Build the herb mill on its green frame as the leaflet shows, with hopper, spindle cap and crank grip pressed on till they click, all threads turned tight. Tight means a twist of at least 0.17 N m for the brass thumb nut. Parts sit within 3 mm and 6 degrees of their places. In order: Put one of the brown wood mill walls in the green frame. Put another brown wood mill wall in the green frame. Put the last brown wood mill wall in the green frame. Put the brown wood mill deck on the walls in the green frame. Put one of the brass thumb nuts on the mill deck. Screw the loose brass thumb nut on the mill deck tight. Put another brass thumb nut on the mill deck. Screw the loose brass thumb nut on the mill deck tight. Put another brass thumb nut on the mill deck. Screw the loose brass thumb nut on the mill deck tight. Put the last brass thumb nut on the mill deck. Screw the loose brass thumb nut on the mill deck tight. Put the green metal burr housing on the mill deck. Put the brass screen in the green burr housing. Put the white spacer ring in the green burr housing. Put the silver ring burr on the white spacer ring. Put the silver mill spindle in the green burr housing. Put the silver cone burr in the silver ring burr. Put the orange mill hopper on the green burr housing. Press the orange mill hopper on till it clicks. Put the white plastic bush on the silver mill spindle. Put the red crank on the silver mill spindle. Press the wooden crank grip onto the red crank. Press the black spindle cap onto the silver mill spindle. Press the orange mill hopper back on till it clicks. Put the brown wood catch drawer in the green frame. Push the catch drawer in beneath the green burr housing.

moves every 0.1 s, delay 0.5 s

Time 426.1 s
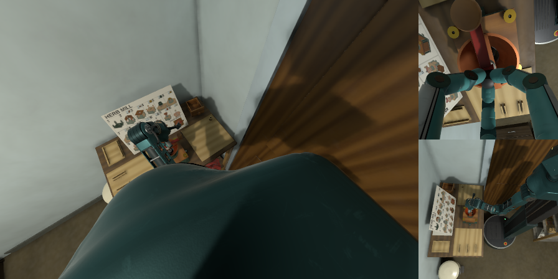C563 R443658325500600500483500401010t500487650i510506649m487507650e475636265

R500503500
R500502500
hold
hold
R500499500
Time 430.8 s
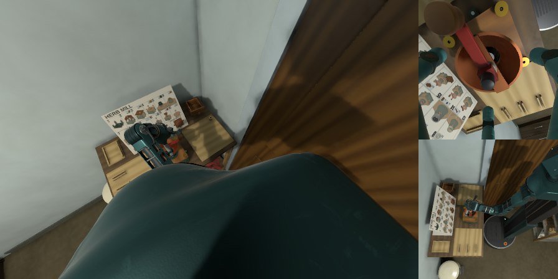C563 R442662325500600500459500409118t500433652i558533653m442534653e474636265

R500503500
R500503500
R500503500
R501503500
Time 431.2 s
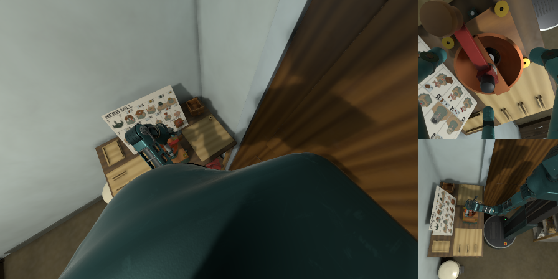C563 R442663325500600500459500409118t500433652i558533653m442534653e474636265

R501504500
R500509499
R500515499
R500520500
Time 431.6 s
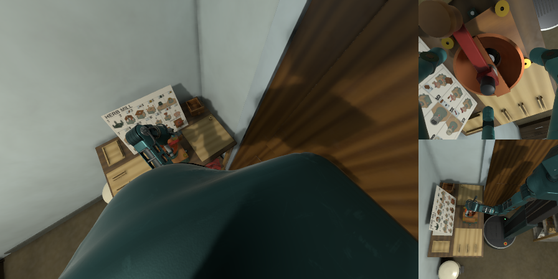C563 R442664325500600500459500409118t500433652i558533653m442534653e474636265

R500521500
R500520500
R500517500
R500510500
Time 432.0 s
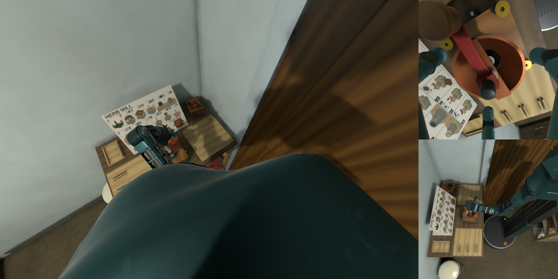C563 R443667325500600500459500409118t500433652i558533653m442534653e475636263

hold
hold
hold
Rt500506500i496497500m504498500
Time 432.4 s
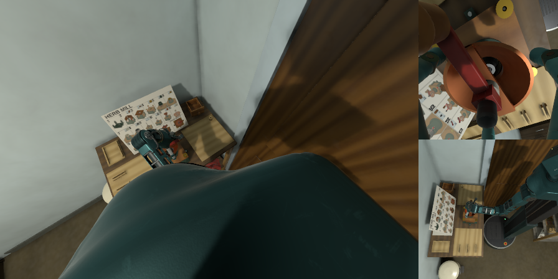C563 R443674325500600500459500409118t500433652i558533653m442534653e477637262

Rt500512500i491495500m509495500
Rt500511500i490494500m510494500
Rt500507500i490494500m510494500
Rt500504500i490494500m510494500
Rt500504500i490494500m510494500
